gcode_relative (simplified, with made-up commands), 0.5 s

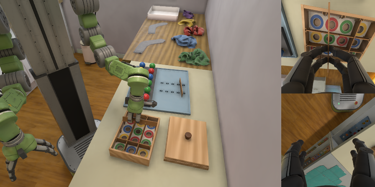R 459 -294 147, 0 0 -100, 0 100 0, 126, tips 18 -74 147, 18 74 147, -18 74 147, -18 -74 147. L 528 140 124, -7 -4 -100, 66 -75 -1, 0, tips 18 6 145, 18 -6 146, -18 -5 145, -18 7 145. Base. Camera 958 -186 784, -56 48 -67, 64 77 0

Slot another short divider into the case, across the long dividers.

T1 G91 G1 X0.1 Y-0.4 Z-0.1
T2 G91 G1 X7.8 Y-26.0 Z-12.9 A-0.3 B-0.1 C-7.1 S0.0
